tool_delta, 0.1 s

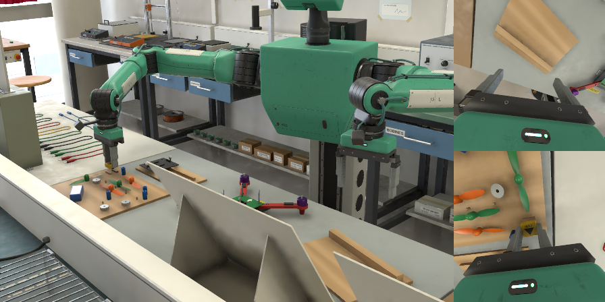R -400 636 1733, 0 100 0, -66 0 75, 31. L 293 509 1172, 0 100 0, -79 0 61, 110. Base. Camera 680, -1 33 94, 100 4 0

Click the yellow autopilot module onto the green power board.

R498486471500500500490 L500500500
